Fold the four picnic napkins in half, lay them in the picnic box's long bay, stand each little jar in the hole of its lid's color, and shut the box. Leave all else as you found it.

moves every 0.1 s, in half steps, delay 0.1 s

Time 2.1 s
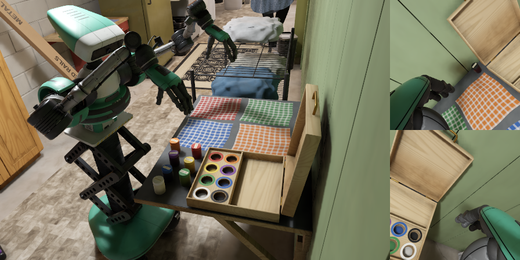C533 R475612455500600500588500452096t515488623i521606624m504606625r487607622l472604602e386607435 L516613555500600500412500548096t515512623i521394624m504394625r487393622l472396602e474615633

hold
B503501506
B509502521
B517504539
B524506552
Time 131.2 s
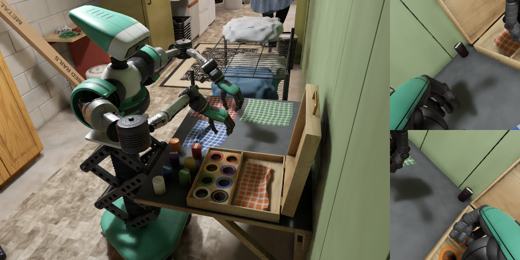C533 R515676513510599503599490495034t515523624i521572625m504574625r487572622l473574609e444624435 L528676558507599491416511553033t515477624i521429625m504428625r487429622l472426609e473633653

R475502578500498500500t500502500m500499500l500498500 L474502576t500494499i500503499l500502500
R482502559t500498500m500499500 L481500556t500499500i500501500
R488502537t500501500 L487500535t500496499i500502500m500502500l500501500
R494500516500500500500t500505499i500497500m500498500 L494502516t500502501i500500501
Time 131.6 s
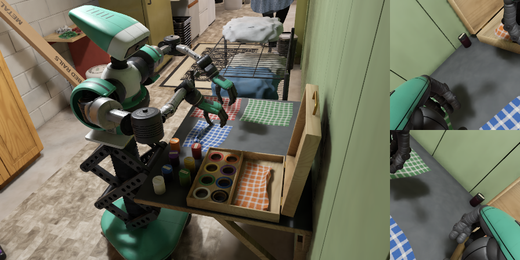C533 R510677528510599503599490496030t515525624i521569625m504572625r487570622l472572609e454624444 L523676572507599492416511553029t515474624i521430625m504429625r487430622l472428609e457629663

Rt500499500i501500500m500499500 Lt500499500m500501500
Rm500498500 Lt500503501
R500500500i500501500
R500502500
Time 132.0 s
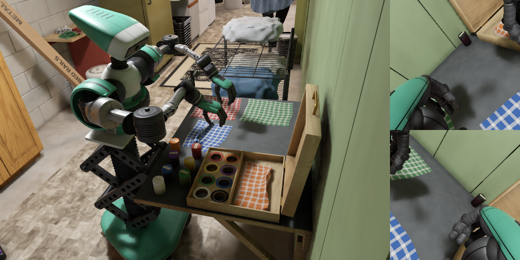C533 R509677529510599503599490496029t515525624i521569625m504570625r487570622l472572609e455624446 L522677574507599492416510553029t515474624i521431626m504431625r487430622l472428609e455629664

R500510500 L505510494
R501522498499500498500 L511524488499502498500
R505538496 L520538482499504498500
R505548496499500496500 L527548478498504499500
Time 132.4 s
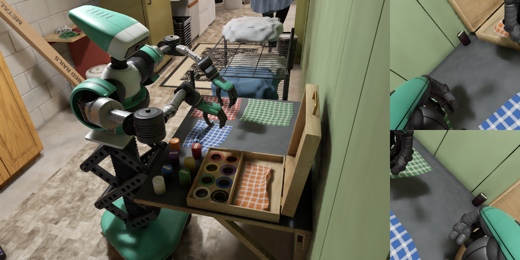C533 R510680529511599503599489496030t515524624i521569625m504569625r487570622l472572609e455625446 L524680572507599491416511554030t515476625i521431626m504431625r487430622l472428609e456630664

R505554496 L528554475497504497500
R505554496497500497500 L526554476499504496500
R505552496 L523552479499504496500
R503548497499500498500 L520550482
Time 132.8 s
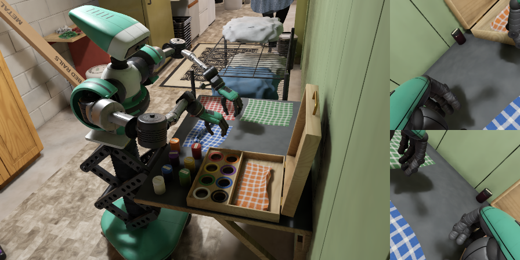C533 R511691528513599501599487496030t515524624i521569625m504569625r487570622l472572609e456630447 L530691567508599490418512556030t515476625i521431626m504431625r487430622l472428609e464634660

R502544499 L511546488499502498500
R500542500 L503540495
R498540501 L500538500
R498536501 L498534501
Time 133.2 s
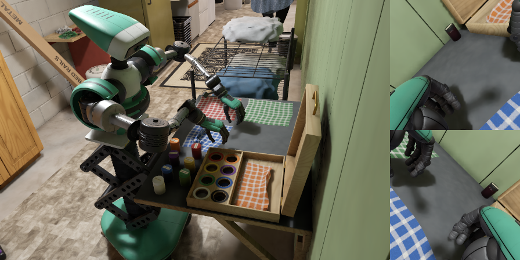C533 R512701528513599501599487496030t515524624i521569625m504569625r487570622l472572609e456635448 L532701565509599489419514557030t515476625i521431626m504431625r487430622l472428609e467637657

R500528500 L498528501
R500518500 L500520500
R500512500 L501514502
R500510500 L500508500
